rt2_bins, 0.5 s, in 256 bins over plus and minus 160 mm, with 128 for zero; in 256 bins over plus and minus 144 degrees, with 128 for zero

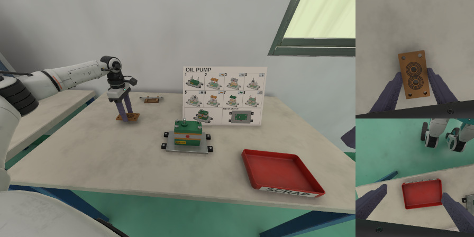R 400 -259 273, 0 1 -100, 0 100 1, 128. L 513 491 43, 0 0 -100, -94 -33 0, 58. Base. Head 24 38. Camera 149 35 429, 72 32 -62, 40 -92 0

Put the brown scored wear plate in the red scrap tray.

0 128 128 128 128 128 128 0 106 108 132 128 128 128 160 128 128 128 128 128
